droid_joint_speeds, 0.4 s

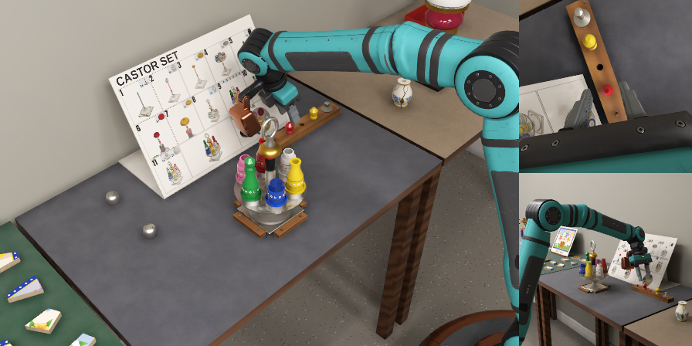R joints -24 18 92 -22 76 -70, 774 223 78, 6 -37 -93, -99 -17 0, 42. Camera -358 830 1009, 68 -31 -66, -43 -90 -2

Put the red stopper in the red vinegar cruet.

[0.00, 0.03, 0.07, -0.01, -0.10, 0.04, 0.61]
